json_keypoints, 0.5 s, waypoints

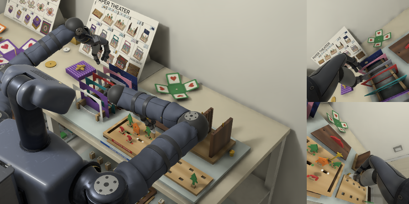R 539 -35 953, 2 -28 -96, 97 -21 8, 0, tips 15 39 124, 17 52 126, 7 44 63, -10 42 56, -22 42 51. L 702 341 1012, 0 0 -100, -99 12 0, 16, tips 15 -31 124, 23 -63 125, 6 -62 125, -10 -40 66, -21 -39 59. Base. Camera -488 -757 2066, 64 45 -62, 57 -82 -1
{"right": {"points": [536.3, -0.6, 1067.9, 529.2, -32.7, 952.0, 548.6, -36.9, 953.7], "thumb": [14.9, 38.6, 124.5], "index": [16.6, 51.6, 125.7], "middle": [6.7, 44.5, 62.6], "ring": [-10.3, 41.8, 56.1], "little": [-21.9, 42.0, 51.2]}, "left": {"points": [701.4, 341.5, 1131.7, 683.7, 343.4, 1011.6, 719.6, 339.2, 1011.7], "thumb": [15.2, -31.0, 124.5], "index": [23.4, -62.6, 125.0], "middle": [5.8, -61.7, 125.5], "ring": [-9.9, -40.2, 66.4], "little": [-21.2, -38.6, 59.1]}, "base": [0.0, 0.0, 0.000]}

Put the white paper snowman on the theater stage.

{"right": {"points": [538.5, 67.1, 1034.6, 532.1, 36.0, 918.4, 552.1, 31.7, 920.2], "thumb": [15.8, 48.6, 121.5], "index": [18.2, 43.7, 122.2], "middle": [6.7, 44.5, 62.5], "ring": [-9.5, 41.3, 56.4], "little": [-21.2, 41.1, 51.9]}, "left": {"points": [701.8, 341.3, 1131.2, 683.9, 342.7, 1011.2, 719.6, 339.0, 1011.2], "thumb": [15.3, -30.9, 124.5], "index": [23.9, -62.4, 125.8], "middle": [5.8, -61.1, 125.0], "ring": [-10.4, -40.2, 65.9], "little": [-20.8, -38.7, 59.3]}, "base": [-0.1, 0.0, 0.000]}
